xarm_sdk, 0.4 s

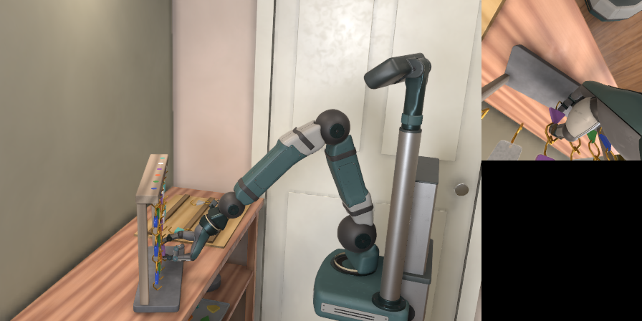R 573 238 87, 94 31 -14, -18 14 -97, 15, tips 14 26 124, 15 68 126, 7 43 69. Base. Camera -97 1491 798, 32 -90 -30, -94 -34 3
arm.set_servo_cartesian([573.0, 238.3, 87.3, -97.9, 10.7, -73.2])
arm.set_gripper_position(132)
arm.move_thumb(13.8, 25.6, 124.4)
arm.move_index(15.1, 67.7, 125.7)
arm.move_middle(6.5, 43.3, 68.6)
base.move(0.0, 0.0, 0.0)

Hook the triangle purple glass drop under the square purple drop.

arm.set_servo_cartesian([572.8, 238.2, 87.1, -97.9, 10.7, -73.2])
arm.set_gripper_position(185)
arm.move_thumb(13.7, 20.9, 124.5)
arm.move_index(15.0, 72.4, 125.9)
arm.move_middle(6.4, 43.5, 68.9)
